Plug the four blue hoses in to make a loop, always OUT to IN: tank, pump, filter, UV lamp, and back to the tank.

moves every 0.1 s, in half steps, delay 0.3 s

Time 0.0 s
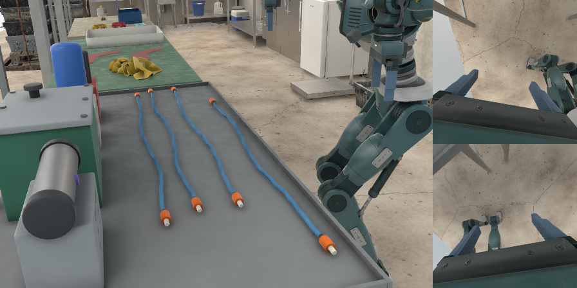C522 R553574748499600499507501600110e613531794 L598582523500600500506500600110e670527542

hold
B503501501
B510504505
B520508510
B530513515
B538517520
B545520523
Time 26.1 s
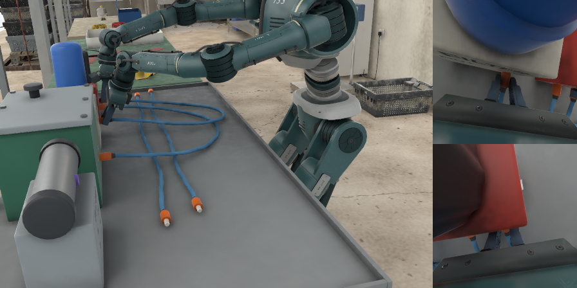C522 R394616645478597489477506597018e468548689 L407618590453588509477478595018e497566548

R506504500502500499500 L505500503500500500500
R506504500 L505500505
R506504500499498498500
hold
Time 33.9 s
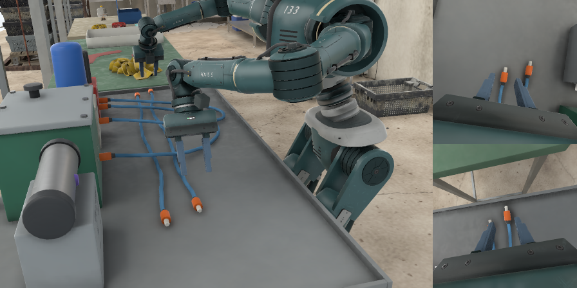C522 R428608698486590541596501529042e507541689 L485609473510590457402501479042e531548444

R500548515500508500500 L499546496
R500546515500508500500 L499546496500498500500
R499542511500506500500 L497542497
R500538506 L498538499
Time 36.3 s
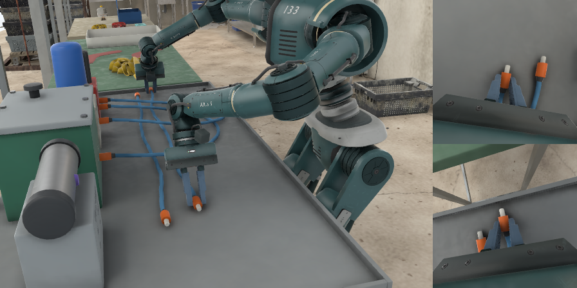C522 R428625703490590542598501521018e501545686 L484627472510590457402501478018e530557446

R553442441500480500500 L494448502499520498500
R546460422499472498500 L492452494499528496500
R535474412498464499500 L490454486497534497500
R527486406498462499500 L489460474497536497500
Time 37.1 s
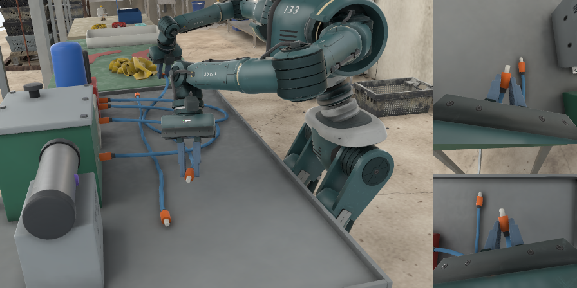C522 R444606678476590537586501551018e522546696 L481608469499588453401504509018e532547443

R500498397498462501500 L490494453497538497500e541488483
R494498396498462501500 L490496455497538497500
R492498397498462499500e448480474 L490498455497536497500
R491498395498462499500e442474467 L488502454498536494500
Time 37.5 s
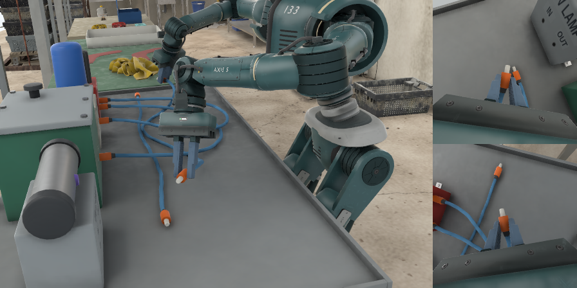C522 R447605656467590530568501573018e518544694 L478605460489588453407508536018e540545439

R489498395498462499500e441480464 L486504454498536494500
R488500396498462499500e440486458 L485506456497538497500
R488502398498464499500e440486453 L483508457497538497500
R488500398498464499500e444484452 L481510457497536495500
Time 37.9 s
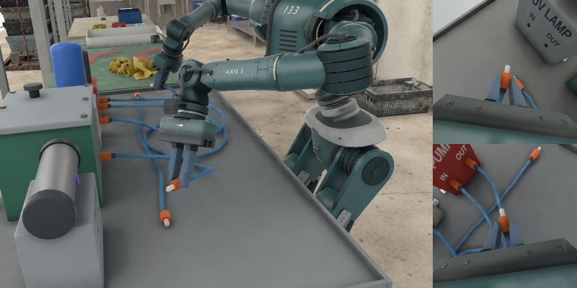C522 R445604634460589519544500590018e506540688 L476604450480588456421512560018e549543436

R490500397498462499500 L479514460497536495500
R488500396498462501500 L476514463497536497500
R484504397498464501500 L475518465499536496500
R478510400498466499500 L473520468498536494500
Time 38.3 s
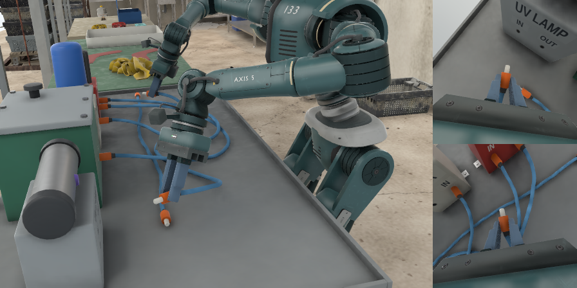C522 R443604611457590507516500599018e493537678 L472606440471587461441516579018e556544434

R473516402498466499500 L470522471497536497500
R461526407498472501500 L467526476497528497500
R451534415498482501500e459512422 L467528476499518496500
R449538437500492500500 L470526479499510498500
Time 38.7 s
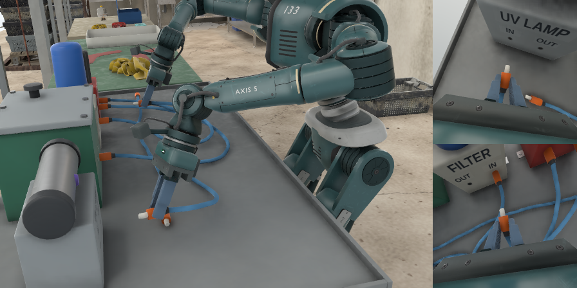C522 R439606589457590494488501599018e482536665 L466610433464588469465519592018e557545434

R450538457 L475522484
R463530477 L481514490
R475520490 L487508497
R487508497 L496504499
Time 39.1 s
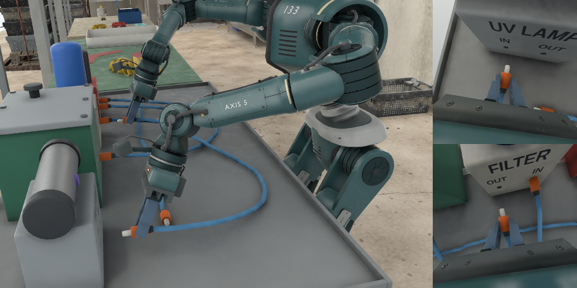C522 R429613572458590489476501597018e473539649 L460617428462589473477520595018e552547435

R496502501
hold
R501500502
hold
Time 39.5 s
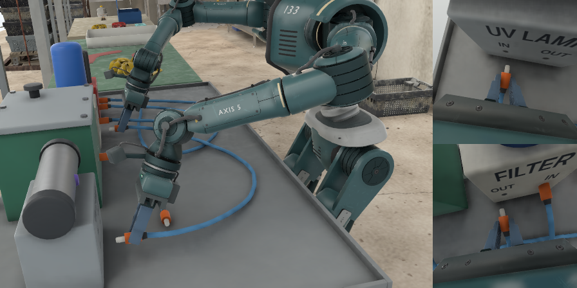C522 R424617570458590488476501597018e471542643 L457618427462588473477520595018e549548436

hold
R487500507 L493498489
R476502512 L485496481
R471502508 L479498483
R471502501 L476498488
R474500496 L475498492e475496508
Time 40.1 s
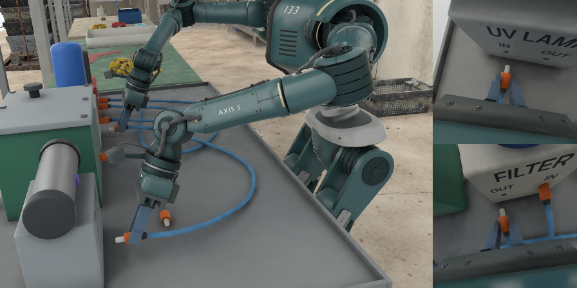C522 R423617570457590489476501597018e471542643 L457618426462588472477520595018e549548436

R476500496 L476500494e480496509
R474498494499500502500 L474498496499502502500e475500508
R470498495 L470498497499502504500
R466498496499500504500 L466498496500502506500
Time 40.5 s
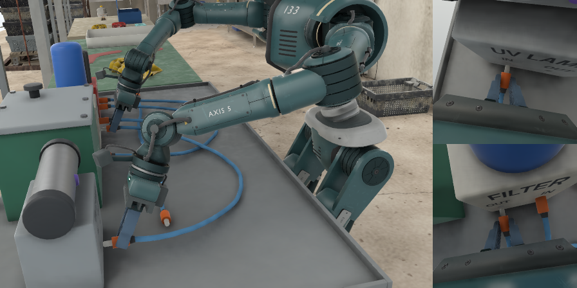C522 R417617571457590489476501597018e470543642 L452618423462588473477520595018e544548438

R464498497498500507500 L465496499500504508500
R458498496498502509500 L458496498499504511500
R458496498498502509500 L456494499
R460496498 L459494500499504511500
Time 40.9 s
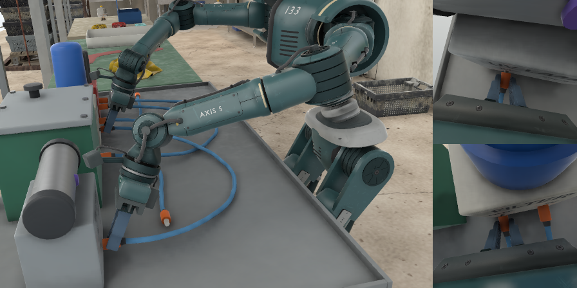C522 R414617570458590488476501597018e470544639 L448618422462588473477520595018e540548439

R462496497 L463494501499504511500
R475498498498502507500 L475496500500502506500
R487498499499500504500 L488498501499500504500
R498500501501500502500 L498500501500500500500
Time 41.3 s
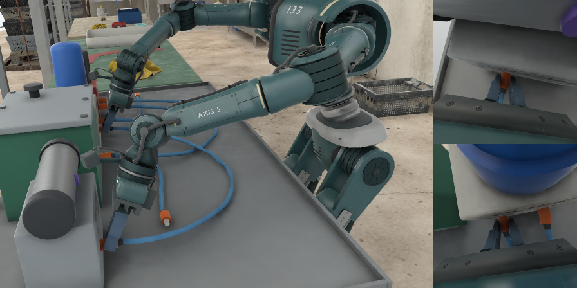C522 R412617570457590488476501597018e470545638 L447618421462588473478520595018e539549440

R506500500502500499500 L507500502499500498500
R507500502 L507500502
R507500502
R507500502499500498500
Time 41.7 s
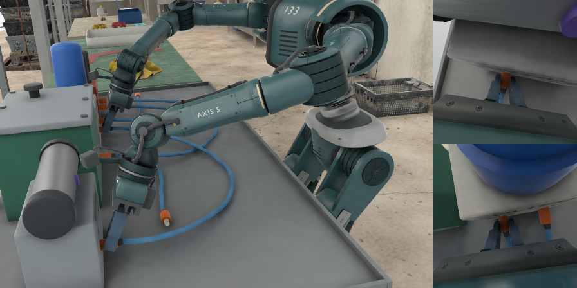C522 R412617570457590488476501597018e469544639 L447618421462588473478520595018e540548439

L507500502
hold
R507500502501500498524 L509500502501498498524
R504500501 L506500500
R502498499 L500498500
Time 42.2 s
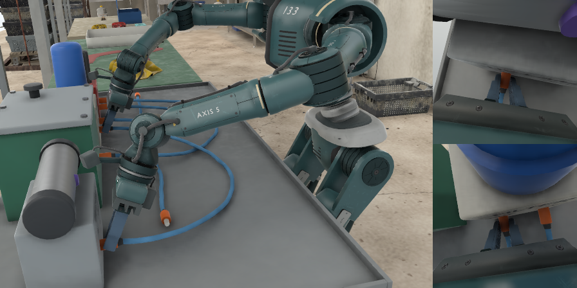C522 R412617570457590488476501597018e470544640 L447618421462588472478520595018e540548439

R496500499 L494500500
R498498501 L496500501
R504486501498500501500 L502494501498502501500
R514472505499500502500 L506486500499502502500
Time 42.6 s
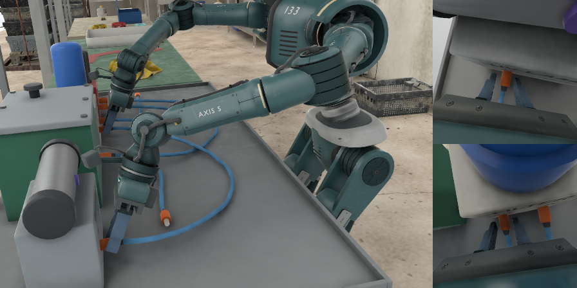C522 R413617570458590489476501597039e470544639 L448618421463589472477520595041e540548439

R524450514 L511476503
R532434527e514458540 L516468506
R531432550500504500500e523458556 L521462509500498500500
R529444571500510500500e530470567 L523460509501492502500
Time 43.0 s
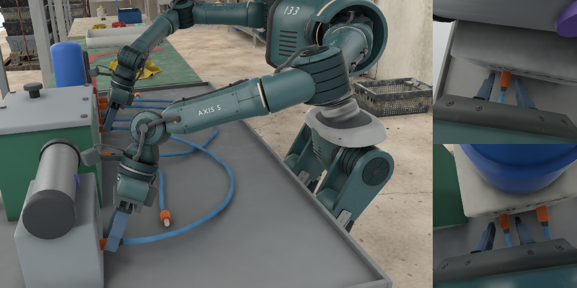C522 R414614570458590488476501597042e470542641 L448616422462588472478520595042e541548439

R518464584500520500500e534480568 L523462509501480502500
R506482587500530500500 L521466511503472503500
R499496585499534498500 L518472514503468503500
R496502582499536498500 L518476514503464503500
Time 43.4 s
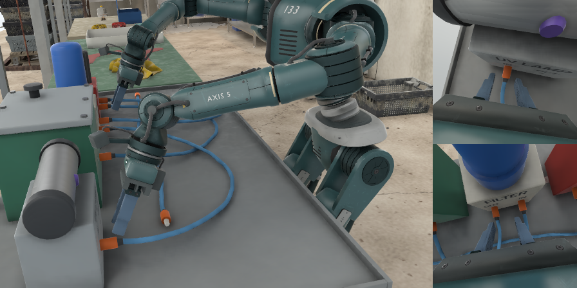C522 R421600581457590490479501598042e475534653 L452609423462588471475520595042e546545437

R496506580502538499500 L517478518503464503500e494488502
R496508580502538499500 L518484522503466503500e495486503
R496508580500536500500e519506526 L517494527503466503500
R496508580500536500500e519506526 L514500529503464503500
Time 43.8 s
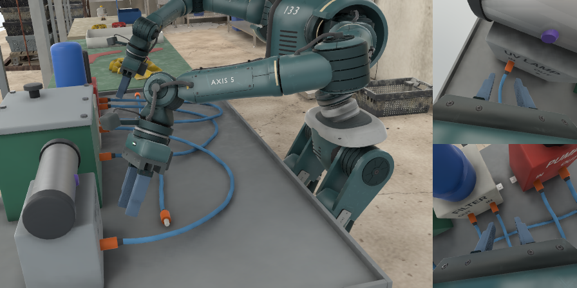C522 R421598599456590500504502600042e481534664 L457602426467588464452517586042e548543436

R495504578501536502500e519502524 L510502532502466506500e479506506
R498510579502536499500 L510514532503466503500e477512508
R496506580500536500500 L508512531503464503500
R495508578500536500500 L508512531503464503500
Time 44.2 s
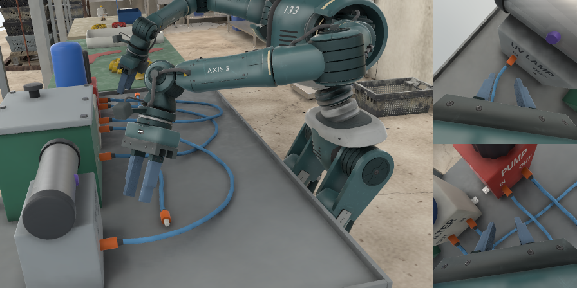C522 R420600617458590512531502595042e486535670 L460599432475587458431514571042e546540437

R498508579500536500500 L509512533503466505500
R499508577500536500500 L508514531503466505500
R499508577502536499500 L508512531503466503500
R497508577502536499500 L508514531503466503500
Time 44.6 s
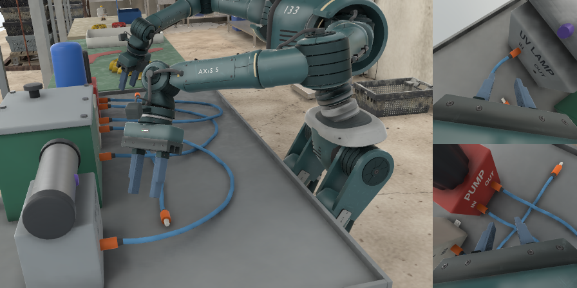C522 R419602634463590523556502583042e490536675 L462602439484587454414510550042e540542439

R497510577500536500500 L509514533503464503500
R499512577500536500500 L509512533503464503500
R499514577500536500500e505500505 L509512533503466505500e477500516
R499514575500536500500 L509514533503466505500
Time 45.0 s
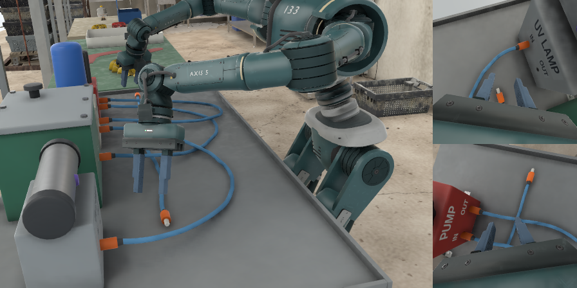C522 R418603651471590533577501564042e493538678 L464605446493588453404506527042e535543442

R497516575500536500500 L507514533503466503500
R497520577500534500500 L509514535503468503500
R498520573500524500500 L507512533501476504500
R498520565502514499500 L508512529501486502500
